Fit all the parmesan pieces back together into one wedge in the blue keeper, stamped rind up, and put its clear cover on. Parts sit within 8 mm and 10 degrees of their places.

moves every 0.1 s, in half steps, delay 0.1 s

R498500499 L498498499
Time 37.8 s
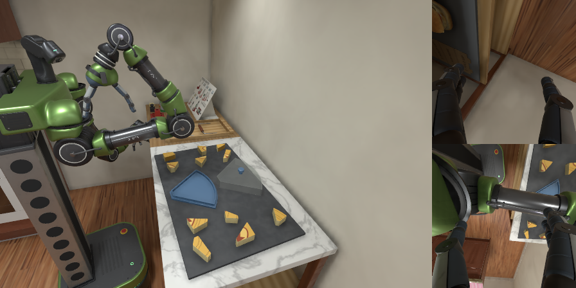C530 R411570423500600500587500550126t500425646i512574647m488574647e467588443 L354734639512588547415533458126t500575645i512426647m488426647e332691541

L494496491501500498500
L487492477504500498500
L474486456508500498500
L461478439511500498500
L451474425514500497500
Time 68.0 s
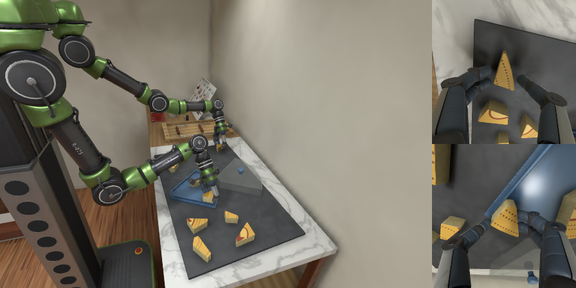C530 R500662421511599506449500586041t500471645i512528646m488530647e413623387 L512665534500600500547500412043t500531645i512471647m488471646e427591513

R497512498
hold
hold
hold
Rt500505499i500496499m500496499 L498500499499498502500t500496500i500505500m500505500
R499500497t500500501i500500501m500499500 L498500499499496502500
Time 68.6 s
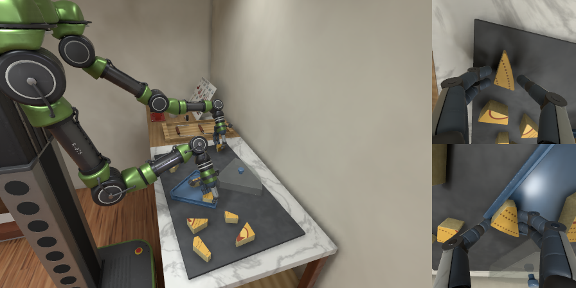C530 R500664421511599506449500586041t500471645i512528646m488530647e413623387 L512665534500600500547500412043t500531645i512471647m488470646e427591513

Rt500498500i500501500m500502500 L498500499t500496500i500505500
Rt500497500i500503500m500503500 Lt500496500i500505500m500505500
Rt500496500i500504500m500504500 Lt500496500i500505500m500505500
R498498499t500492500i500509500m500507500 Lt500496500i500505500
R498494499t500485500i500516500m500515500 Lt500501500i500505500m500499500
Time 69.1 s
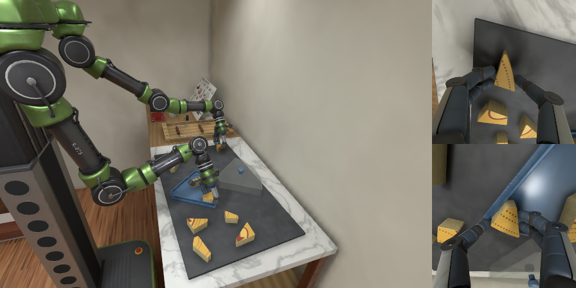C530 R500664421510599506449500586047t500468645i512531647m488533647e413623387 L513665534499600500549500413031t500526645i512478647m488476647e428590513

R497488498501502498500t500478500i500522500m500521500 Li500505500
R494470494507516490500i500518500 Li500505500
R491456489512534479500 Lt500499500i500501500m500501500
R487456484524560463500 Lt500494499i500503499m500505499
R481464478538580453500t500498500 Lt500492498i500504498m500506499
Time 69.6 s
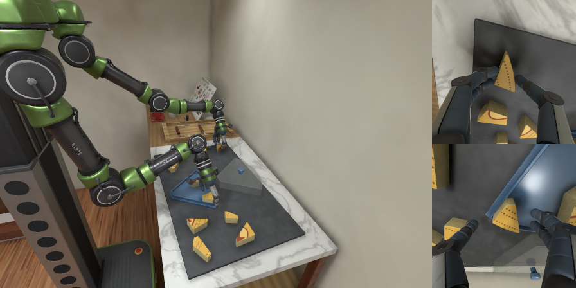C530 R500660420516598508456500590091t500445646i512554647m488554647e411623386 L513665534499600500549500413030t500527645i512483647m488475647e428590513

R478476471551594448500
R479480470561598447500 Lt500493498i500505498m500506499
R480480468569600457500 Lt500492498i500506498m500507498
R480478468576600468500 Lt500491498i500507498m500508498
R482476466581600482500 Lt500490497i500508497
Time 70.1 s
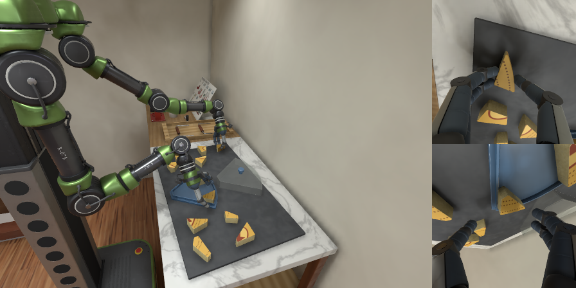C530 R497654416556581517512472595094t500443646i512555647m488555647e397625377 L512665534499600500549500413027t500524645i512483646m488477647e428590513

R480478465585600494500 Lm500509497
R480480465589598506500
R480484465591594514500 L498494499t500490497i500508497
R481490463590592523500 L497482498501502498500
R482492466588592529500 L496466495501506496500t500489497i500509497m500509497
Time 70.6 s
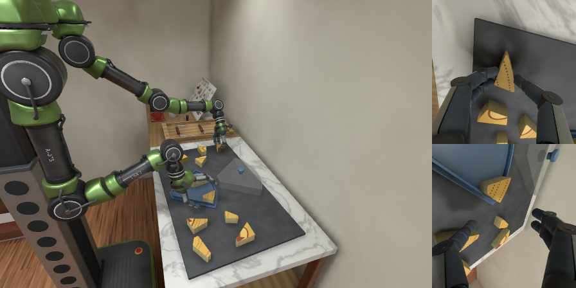C530 R494650409572568516560428536094t500443646i512555647m488555647e388625373 L513665534499600500549500413026t500524645i512484646m488477646e428590513

R482494466586594537500 L495450485504520486500m500510497
R483496467582594542500 L493442471511540476500
R483496467577596546500 L489444455523564462500t500488496i500510497m500511497
R483496467572598547500 L484452441532584452500t500487496
R485496468566600548500 L482462433540596450500
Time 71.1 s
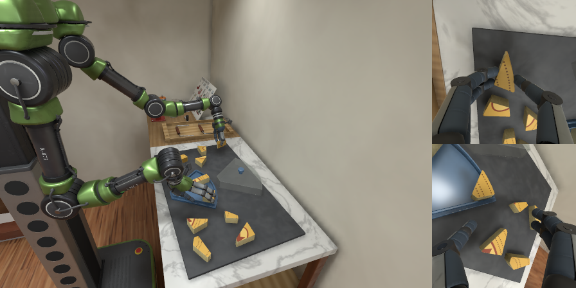C530 R490649402564576513570450450094t500443646i512555647m488555647e386625374 L512657531512599504531500405026t500524645i512484646m488477646e422598509

R484496470562604548500 L482470429546602451500
R484496470557608547500 L485480425551604462500
R484496470552612544500 L484488422555606471500
R484496470546616542500 L485492421561606480500
R484498470540618541500 L486494419565606485500
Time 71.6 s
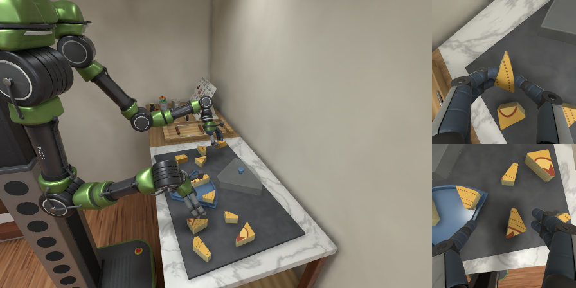C530 R487649395544590509519500402094t500443646i512555647m488555647e384624376 L510651517548587513467532411026t500524645i512484646m488477646e408611497

R484498473534616539500 L486496419567606489500
R486498474527610539500 L486496419569604493500
R488496478516596542500 L486496419570604498500
R492496483507582543500 L488494420572602504500
R496496488502564537500 L488494420571602513500
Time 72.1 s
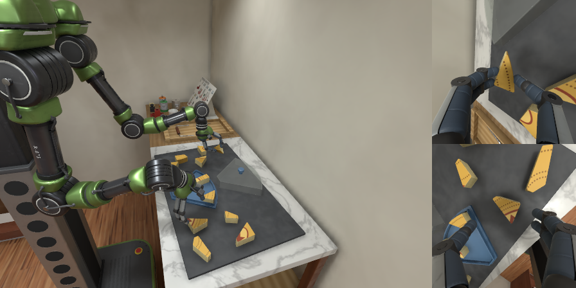C530 R484649389520598504441515421094t500443646i512555647m488555647e380624376 L508650501564576509427564478026t500524645i512484646m488478646e402616487

R496498492499548531500 L491492420570602517500
R496498495498530521500 L490492421568604523500
R495498497498518513500 L488492423564604526500
L488492423561606528500
L490492424558608529500
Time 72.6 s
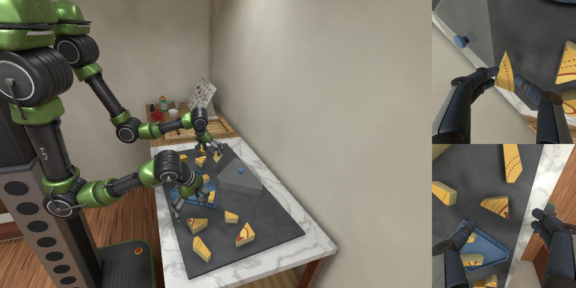C530 R483649387501600501417501444094t500443646i512555647m488555647e387625375 L506649484559581501435546561026t500524645i512484646m488478646e401617478

L490494424555610529500
L490494424552610527500
L489494426547612526500
L489496426544614524500
L489500426540618524500
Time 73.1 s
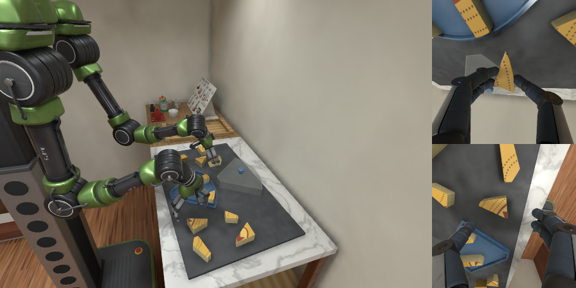C530 R483649387499600501416500446094t500443646i512555647m488555647e388625375 L504648468540592496497506600026t500524645i512484646m488478646e401616472

L489504426538618523500
L491506427532620521500
L492510425528620519500
L492512428524618518500
L490516431521612519500
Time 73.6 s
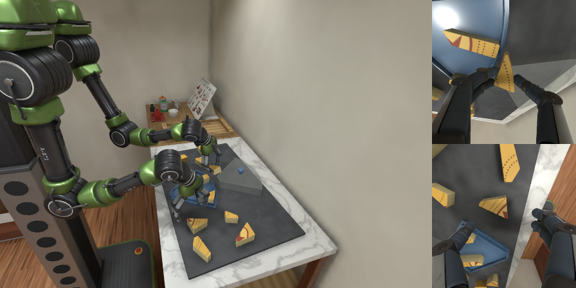C530 R483649387500600501416500446094t500443646i512555647m488555647e388625375 L502649453519598495573489568026t500524645i512484646m488477646e399617469

L492516440515602517500
L494514448511588517500
L496510459507568514500
L495506471505550511500
L496504481502534508500
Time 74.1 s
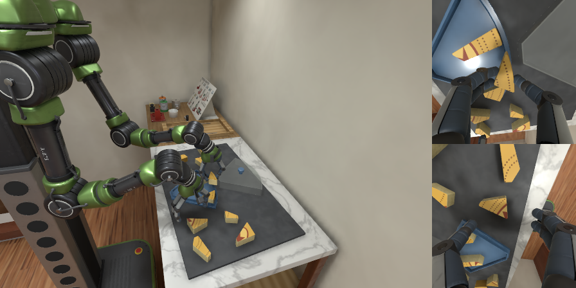C530 R483649387500600501416500446094t500443646i512555647m488555647e388625375 L501653440504600498600496505026t500524645i512484646m488478646e401616468

R497498501 L497502491501520506500
L498500496501510503500
hold
hold
L497498501
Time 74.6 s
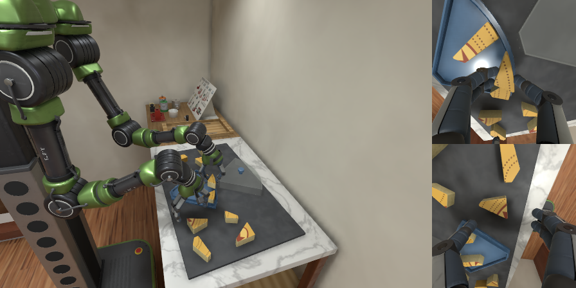C530 R483649387500600501416500446094t500443646i512555647m488555647e388625375 L501654437500600500599500489026t500524645i512484646m488478646e403615467

hold
hold
hold
hold
R496498502 L498498503
hold
hold
L496498502
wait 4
L496500502501498503500
L493500503501496503500
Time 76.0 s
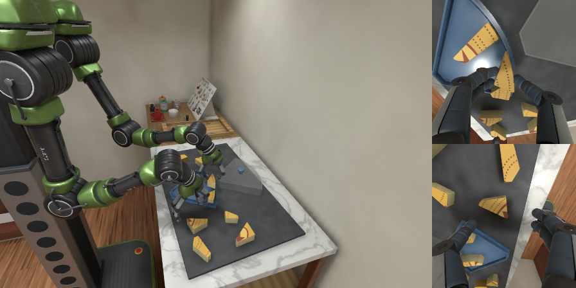C530 R483649387500600501416500446094t500443646i512555647m488555647e388625375 L500654438500600500599500489026t500524645i512484646m488478646e402615467

L493500503501496503500
L493504503501496503500
L494506501
L496510502
L496512502
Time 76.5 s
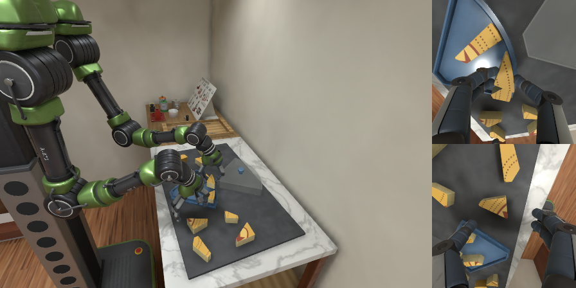C530 R483649387500600501416500446094t500443646i512555647m488555647e388625375 L500655438498600500600502491026t500524645i512484646m488478646e403615467

L496514502
L497512501
L497512501
L499512502
L499514502
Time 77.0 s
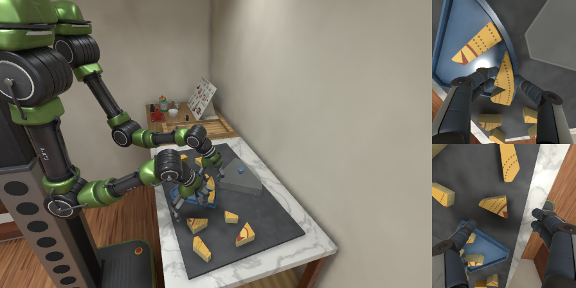C530 R483649387500600501416500446094t500443646i512555647m488555647e388625375 L499658438498600500600502491026t500524645i512484646m488478646e402615467

L497512501m500512496
L497512501
L497512501
L497512501
L497512501
